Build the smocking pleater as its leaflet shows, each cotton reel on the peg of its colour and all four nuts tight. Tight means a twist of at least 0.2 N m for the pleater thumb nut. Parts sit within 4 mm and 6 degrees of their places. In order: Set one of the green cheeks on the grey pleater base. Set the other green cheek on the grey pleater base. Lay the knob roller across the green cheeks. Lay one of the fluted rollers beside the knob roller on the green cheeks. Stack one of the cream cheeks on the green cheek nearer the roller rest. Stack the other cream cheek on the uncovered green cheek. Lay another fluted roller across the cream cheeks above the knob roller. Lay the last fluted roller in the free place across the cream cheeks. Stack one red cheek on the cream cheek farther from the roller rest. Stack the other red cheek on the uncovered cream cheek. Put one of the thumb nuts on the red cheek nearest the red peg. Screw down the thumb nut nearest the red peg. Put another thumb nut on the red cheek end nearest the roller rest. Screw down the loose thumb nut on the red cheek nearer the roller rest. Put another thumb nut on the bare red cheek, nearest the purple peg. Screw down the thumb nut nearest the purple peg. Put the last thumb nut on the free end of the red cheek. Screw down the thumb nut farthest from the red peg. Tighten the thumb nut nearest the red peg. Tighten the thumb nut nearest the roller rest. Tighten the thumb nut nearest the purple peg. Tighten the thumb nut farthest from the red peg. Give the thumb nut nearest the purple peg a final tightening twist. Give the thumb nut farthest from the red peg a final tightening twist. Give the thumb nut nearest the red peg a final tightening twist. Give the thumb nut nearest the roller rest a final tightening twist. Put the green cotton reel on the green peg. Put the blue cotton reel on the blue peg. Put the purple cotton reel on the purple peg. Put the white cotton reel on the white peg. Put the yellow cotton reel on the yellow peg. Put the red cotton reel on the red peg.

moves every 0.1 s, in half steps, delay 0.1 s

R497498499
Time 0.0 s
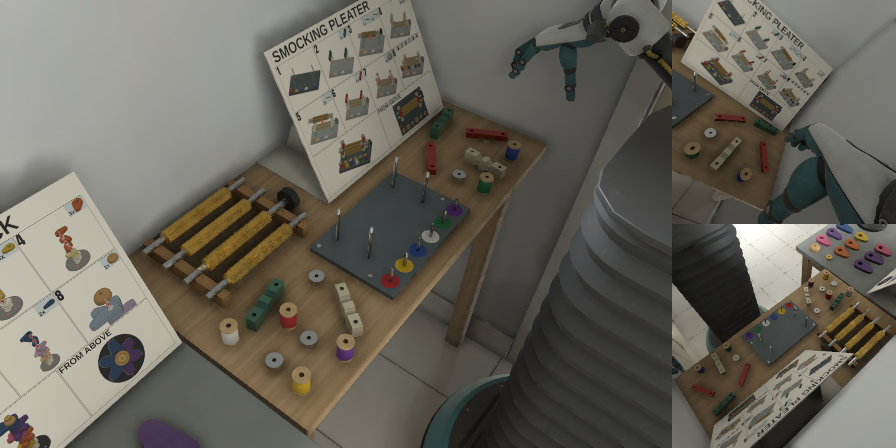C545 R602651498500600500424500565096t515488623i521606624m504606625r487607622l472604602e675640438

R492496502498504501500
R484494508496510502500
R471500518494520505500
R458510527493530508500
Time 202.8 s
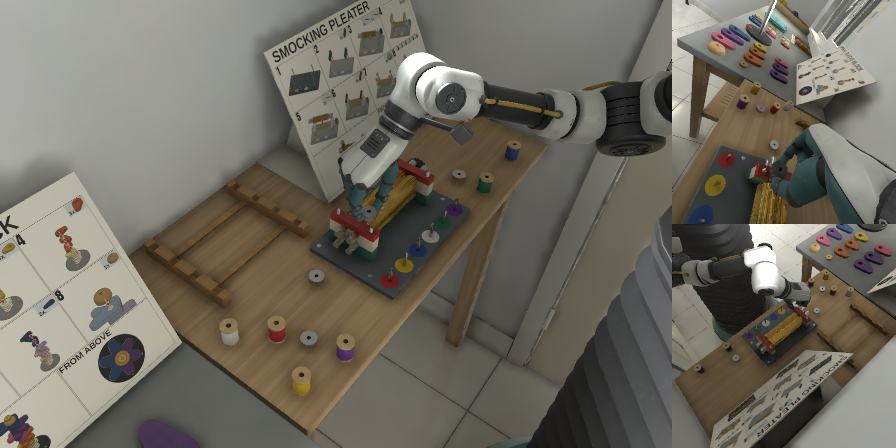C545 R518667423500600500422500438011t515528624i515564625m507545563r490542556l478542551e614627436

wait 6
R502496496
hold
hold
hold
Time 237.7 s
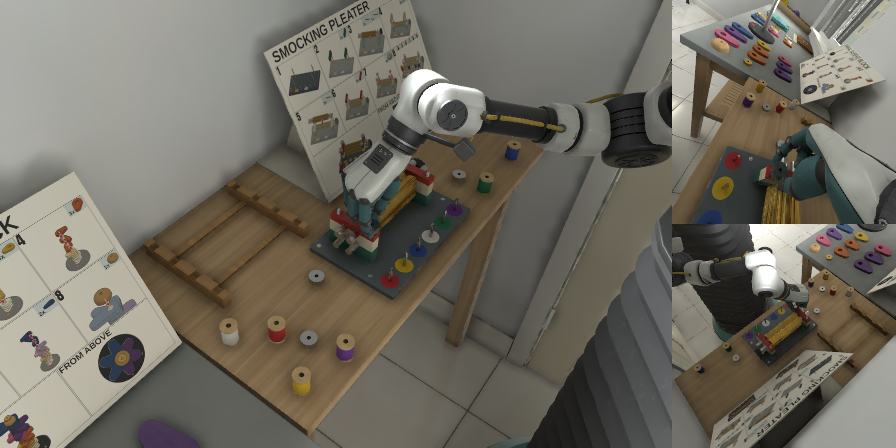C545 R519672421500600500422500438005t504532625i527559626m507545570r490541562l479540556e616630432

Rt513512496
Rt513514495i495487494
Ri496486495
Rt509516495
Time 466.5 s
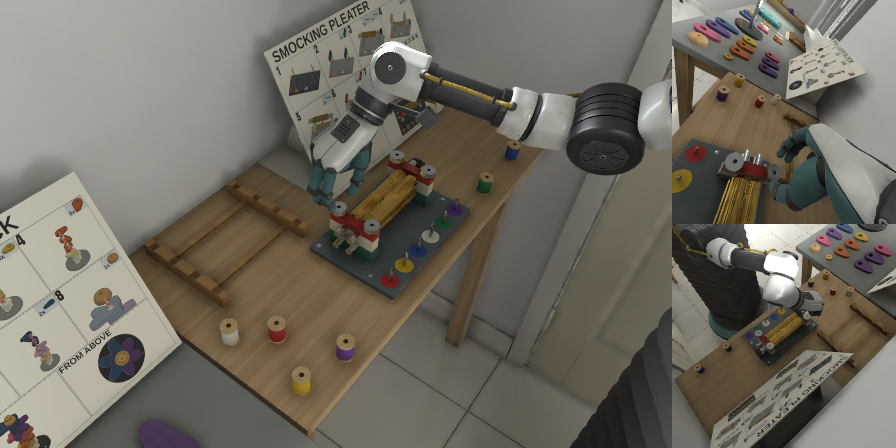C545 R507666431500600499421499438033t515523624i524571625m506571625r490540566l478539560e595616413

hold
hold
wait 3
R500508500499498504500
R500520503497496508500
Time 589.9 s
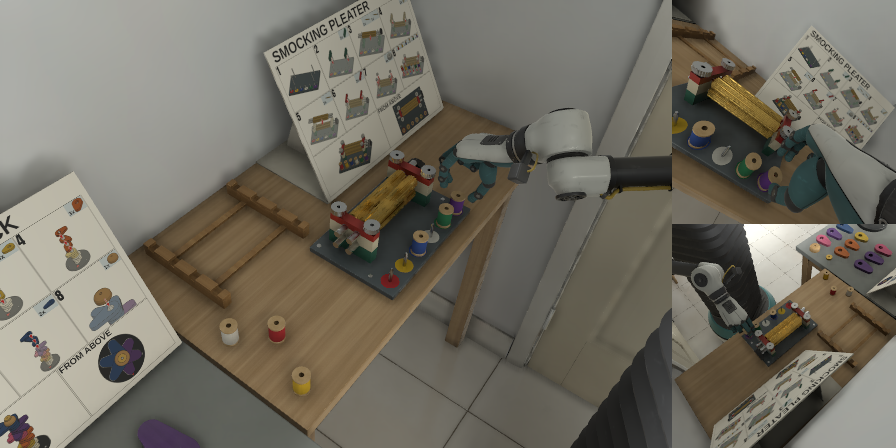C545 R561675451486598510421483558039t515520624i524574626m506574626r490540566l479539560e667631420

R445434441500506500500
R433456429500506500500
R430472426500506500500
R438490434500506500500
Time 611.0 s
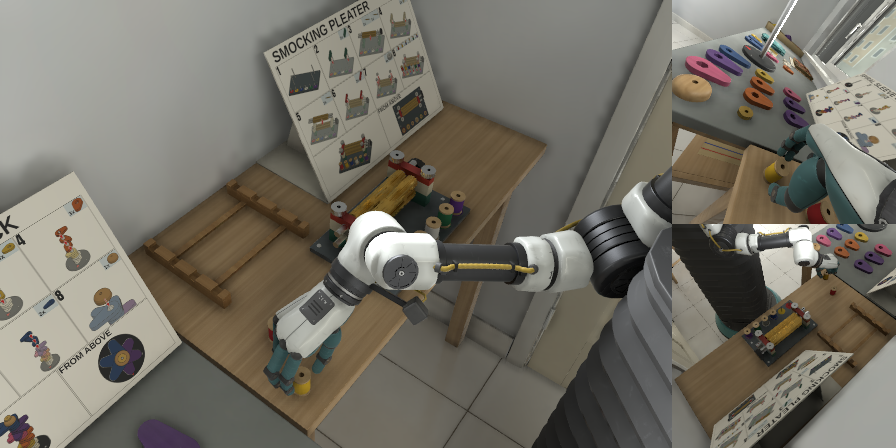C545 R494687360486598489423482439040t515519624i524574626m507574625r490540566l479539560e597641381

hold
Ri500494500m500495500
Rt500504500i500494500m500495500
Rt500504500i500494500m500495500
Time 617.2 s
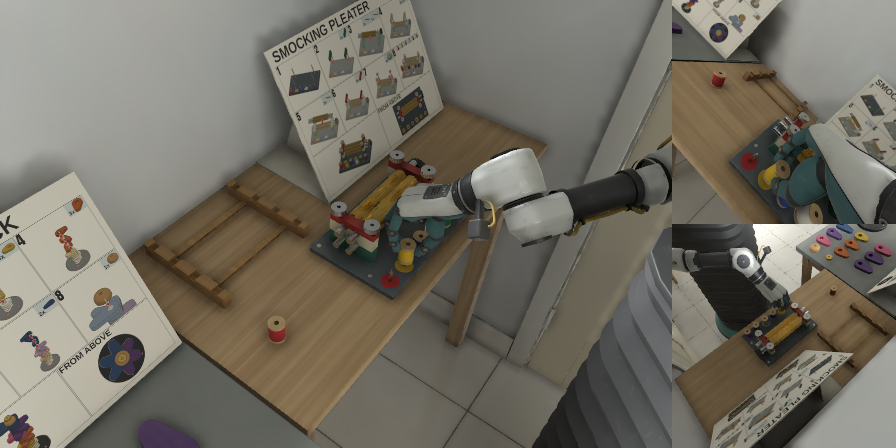C545 R535680417488599503408488537019t515528624i524561626m506562625r490543556l478542551e643629420

R499508498t503515496m500495498
R499510498
R499510498
R498508497
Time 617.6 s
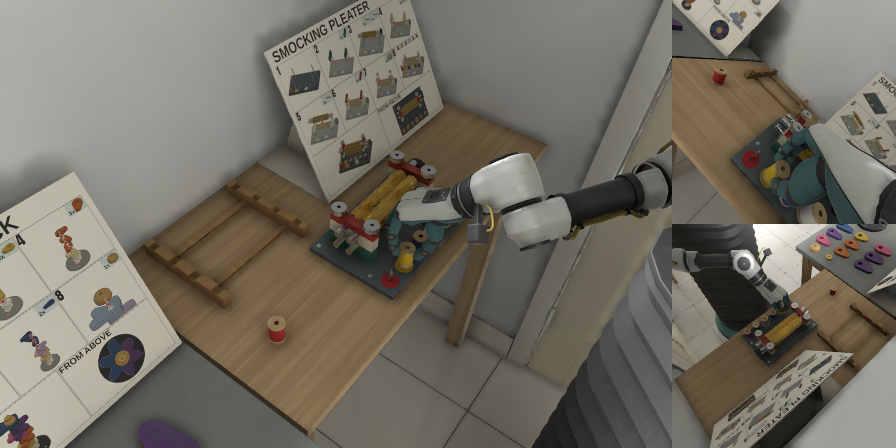C545 R535682417488599503408488537019t515528624i524561626m507562625r490543556l478542551e643630418

R498508497
R499506498
hold
hold
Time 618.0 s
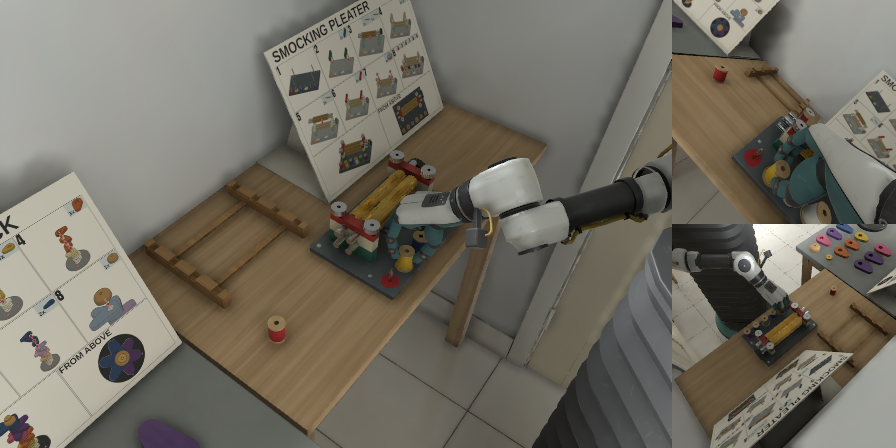C545 R535684417488599503408488537019t515528624i524561626m507562625r490543556l478542551e643631417

hold
Rt501508498i499496499m500498499
Rt500499500i500499500m500499500
Rt500498500i500502500m500502500
Rt500496500i500504500m500504500
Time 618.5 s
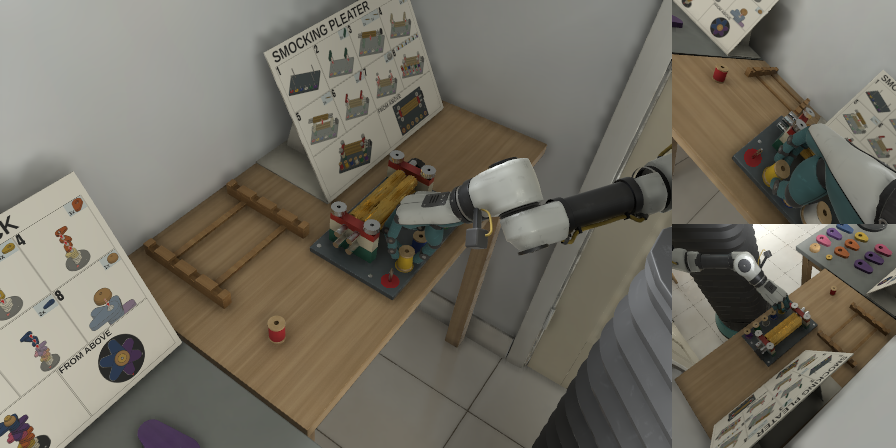C545 R535684417488599503408488537021t515526624i525562626m507563625r490543556l478542551e643631417

Rt500494500i500510500m500508500r500499502l500499501
Rt500495500i499508500r500496503l501498505
Rt500499500r500499505l500499503
R498498497i499500500r500499503l501498505
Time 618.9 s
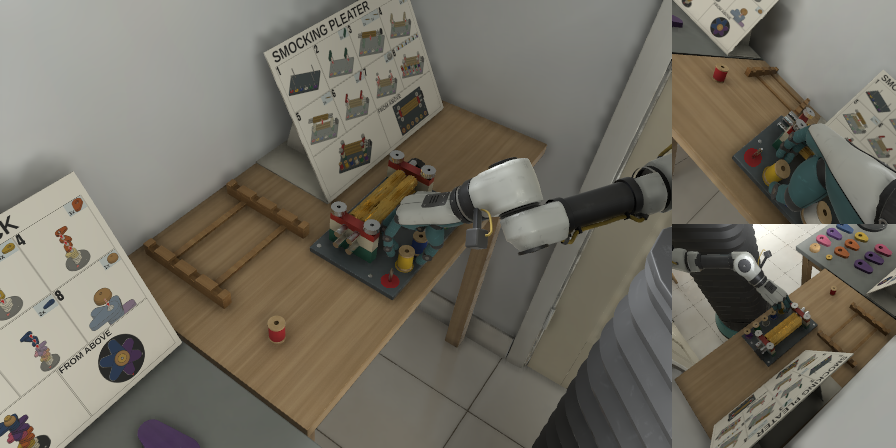C545 R535684417488599503408488537035t515521624i524571626m507571625r490540558l478540554e643631417

Rt500502500r500501505l501499504
hold
Rr500501503
Rr500500502l500500501
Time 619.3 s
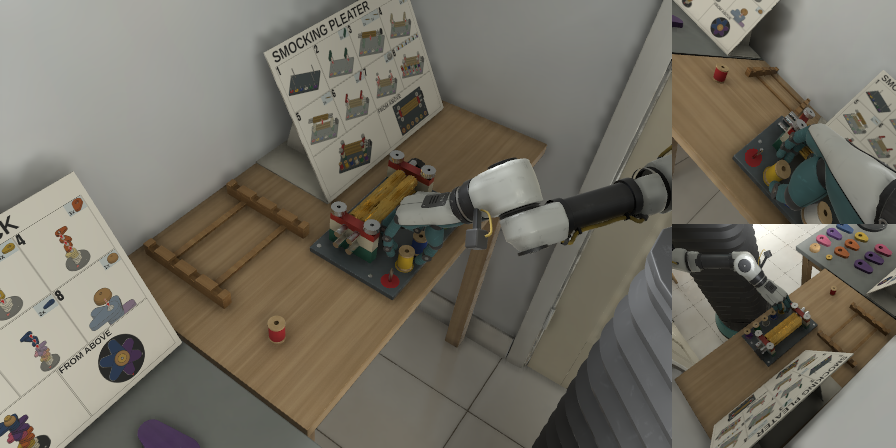C545 R535684417488599503408488537033t515523624i523571626m507571625r490541564l479539558e643631417

hold
R499494498t500496500i500504500m499503500
R499478498r500499501
R498456497t500497500
R494426494m500501500
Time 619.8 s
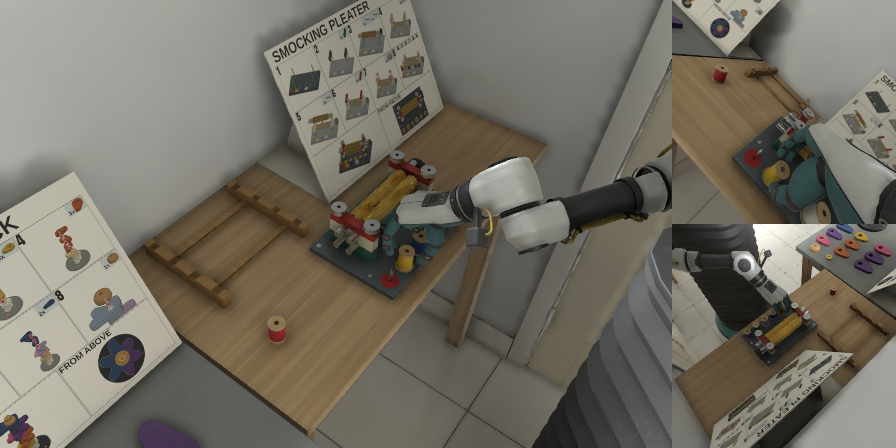C545 R535683417488599503408488537038t515520624i523573626m506573625r490541565l479539559e643631418

R484406488500498500500
R464412472500494500500
R441438457502490499500
R419476442503488501500
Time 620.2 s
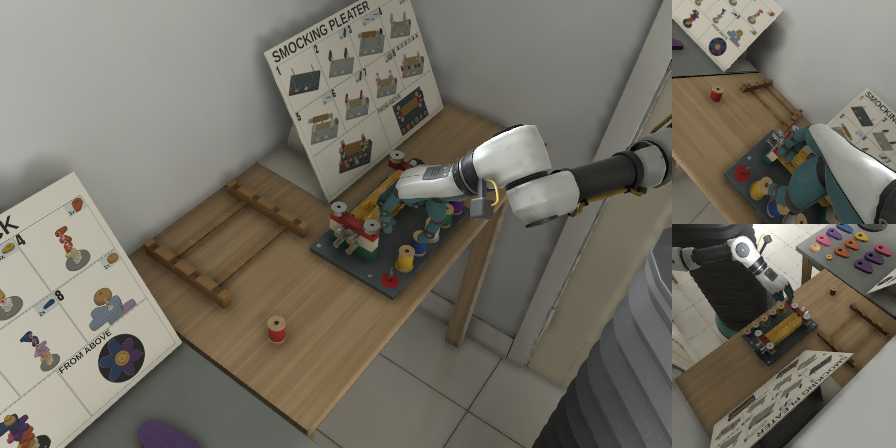C545 R532667415487599503407487535040t515519624i523574626m506574625r490540566l479539559e639628424

R407506433502486503500
R401522427502486503500
R401524427502486503500
R402524429502486503500
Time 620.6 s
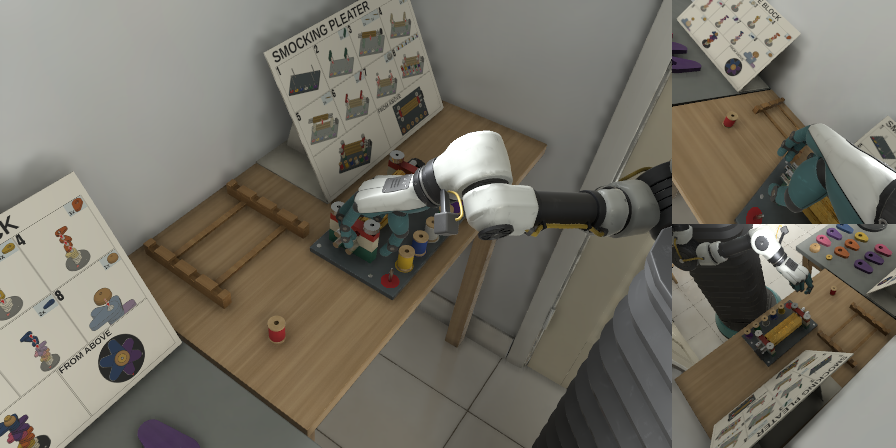C545 R515666403486599503405486526040t515519624i523574626m506574625r490540566l479539559e623641402

R403524430502486503500
R407524433502486503500
R414524436502486503500
R431524447501490502500
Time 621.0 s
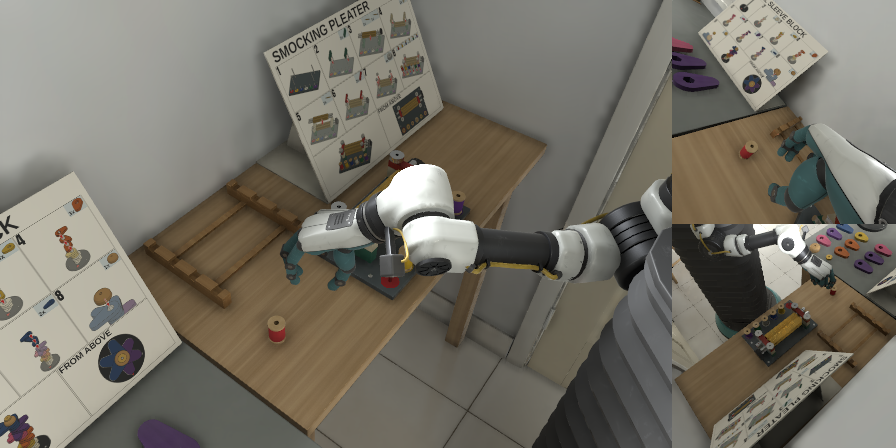C545 R495672389484599503403484517040t515519624i523574626m506574625r490540566l479539559e605642384

R452522463501494502500
R473518481499496503500
R491514492
hold
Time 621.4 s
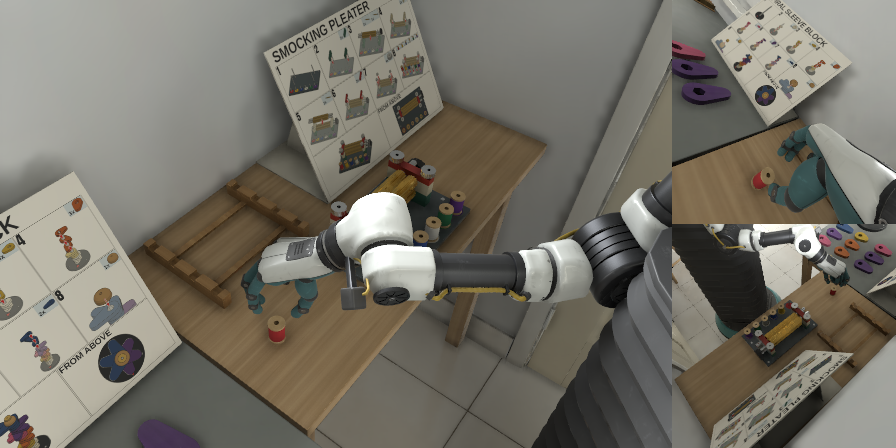C545 R484677381483599502402483511040t515519624i523574626m506574625r490540566l479539559e595640377

hold
R502498499
hold
hold
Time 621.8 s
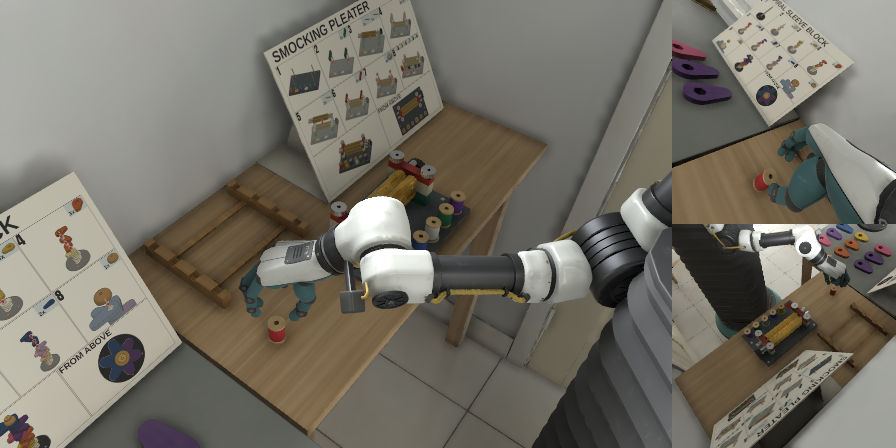C545 R484678381483598502402482511040t515519624i523574626m506574625r490540566l479539559e595640377

hold
hold
R504494500
hold
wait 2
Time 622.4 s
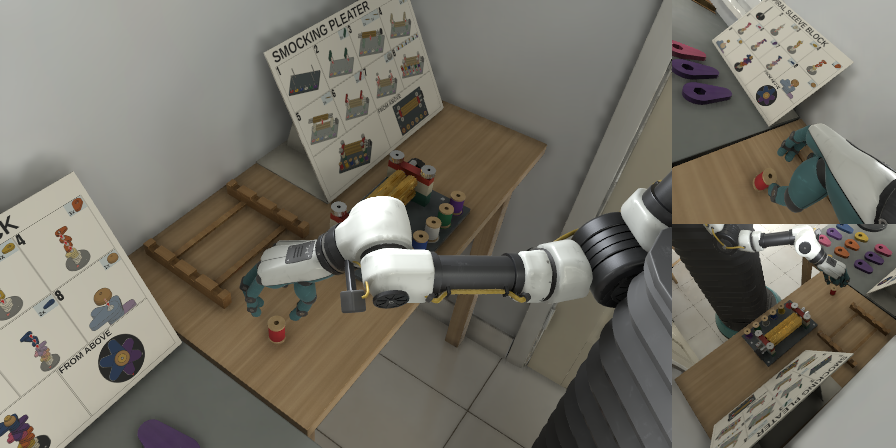C545 R484678381483598502402482511040t515519624i523574626m506574625r490540566l479539559e596640377

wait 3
R500520500
R501540502
R503546501
R502534499
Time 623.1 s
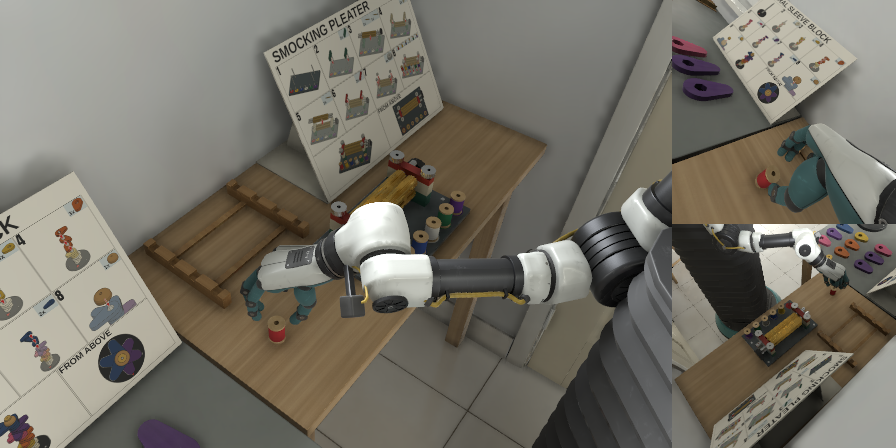C545 R484682381483598502402483511040t515519624i523574626m506574625r490540566l479539559e596640377

R501518497
hold
hold
Rt500505500i500493500m500495500
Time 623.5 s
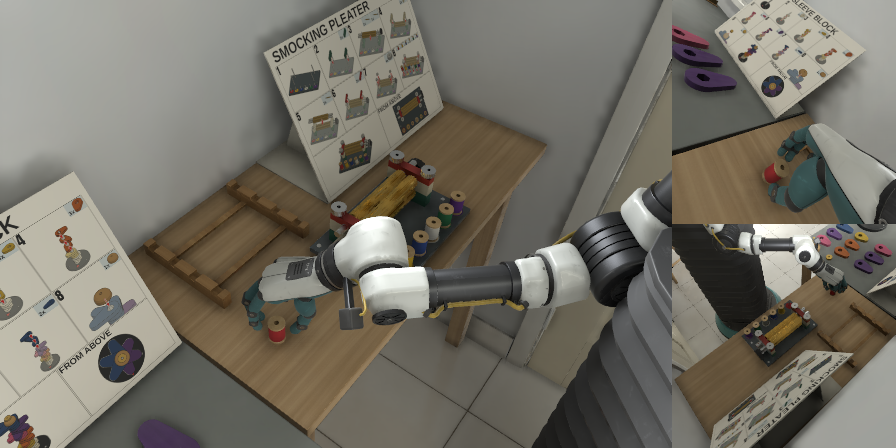C545 R484687381483598502402482511040t515519624i523574626m506574625r490540566l479539559e596640377

hold
Rt500505500i500493500m500495500
R502498499t500504500i500493499m500495500
Rt500504500i500493500m500495500
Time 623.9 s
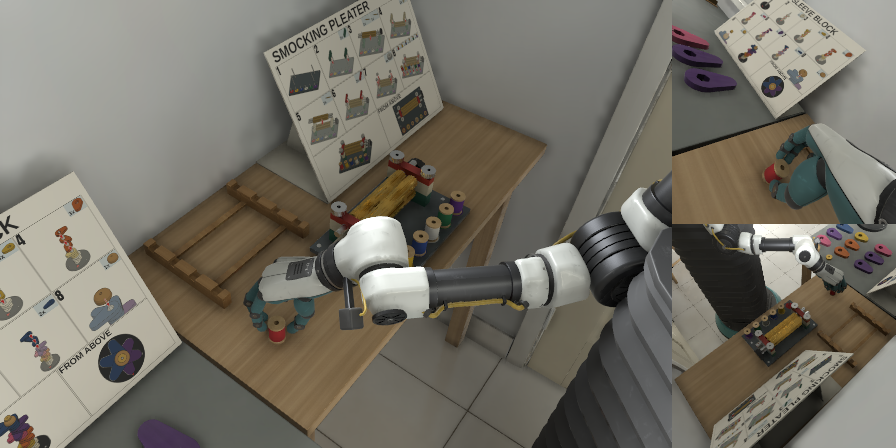C545 R484687381483598502402482511028t515524624i523567626m506569625r490540566l479539559e596640377

Rt500504500i500494500m500495500
Rt500499500i500500499m500495500
Rt500499500i500500499m500495500
Rm500494500
